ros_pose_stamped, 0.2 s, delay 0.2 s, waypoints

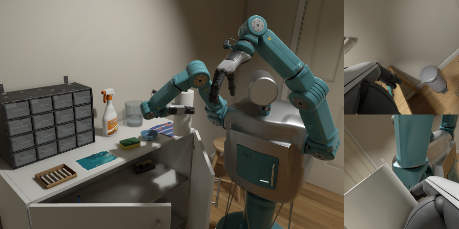R 238 -396 563, -92 -32 -21, -32 95 0, 91, tips 15 -10 124, 20 99 126, 4 94 127. L 554 1 770, 0 0 -100, -100 0 0, 96, tips 15 12 123, 21 -106 124, 4 -106 125. Camera 1243 383 975, -72 -61 -34, -66 75 5
right_pose: {position: {x: 0.2380, y: -0.3961, z: 0.5628}, orientation: {x: 0.127, y: -0.768, z: 0.104, w: 0.619}}
right_gripper: {position: 0.0914}
right_thumb: {thumb_x: 0.0146, thumb_y: -0.0098, thumb_z: 0.1236}
right_index: {index_x: 0.0203, index_y: 0.0990, index_z: 0.1263}
right_middle: {middle_x: 0.0040, middle_y: 0.0944, middle_z: 0.1267}
left_pose: {position: {x: 0.5536, y: 0.0007, z: 0.7703}, orientation: {x: 0.708, y: -0.707, z: 0.000, w: 0.000}}
left_gripper: {position: 0.0960}
left_thumb: {thumb_x: 0.0152, thumb_y: 0.0120, thumb_z: 0.1231}
left_index: {index_x: 0.0212, index_y: -0.1056, index_z: 0.1242}
left_middle: {middle_x: 0.0041, middle_y: -0.1062, middle_z: 0.1253}

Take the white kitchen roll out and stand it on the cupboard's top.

right_pose: {position: {x: 0.2826, y: -0.4720, z: 0.5686}, orientation: {x: 0.227, y: -0.744, z: 0.184, w: 0.601}}
right_gripper: {position: 0.0759}
right_thumb: {thumb_x: 0.0157, thumb_y: 0.0080, thumb_z: 0.1267}
right_index: {index_x: 0.0197, index_y: 0.0900, index_z: 0.1283}
right_middle: {middle_x: 0.0047, middle_y: 0.0876, middle_z: 0.1267}
left_pose: {position: {x: 0.5545, y: 0.0004, z: 0.7695}, orientation: {x: 0.707, y: -0.707, z: 0.000, w: 0.000}}
